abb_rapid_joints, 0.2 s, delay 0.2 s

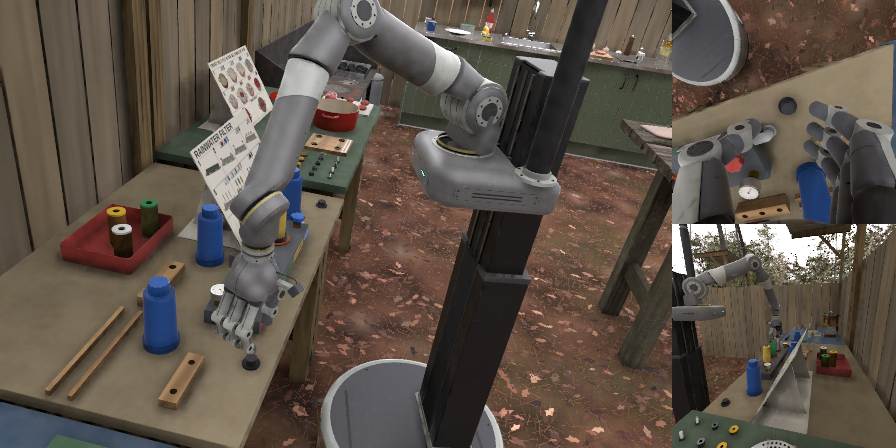R joints -19 59 25 94 -49 43 0, 514 349 93, 0 -1 -100, 59 81 -1, 62, tips 0 -44 176, 30 41 178, 0 42 178, -30 41 178. Torso joints 932. Base. Camera 476 1195 813, -10 -87 -48, -99 5 12
MoveAbsJ [-19.0,58.5,25.1,94.1,-49.2,42.8,-0.2], vmax, fine, tool0;
g_MoveTo 62.2;
Set_thumb [0.0,-43.7,176.0];
Set_index [30.3,41.0,178.0];
Set_middle [0.0,41.8,178.3];
Set_ring [-30.3,41.2,178.3];
Set_torso [931.5];
Set_base [0.0,0.0,0.0];

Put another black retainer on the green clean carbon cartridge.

MoveAbsJ [-19.6,62.0,24.5,92.4,-50.4,40.3,2.5], vmax, fine, tool0;
g_MoveTo 62.4;
Set_thumb [0.0,-43.0,176.3];
Set_index [30.3,40.6,178.1];
Set_middle [0.0,41.9,178.2];
Set_ring [-30.3,41.6,178.3];
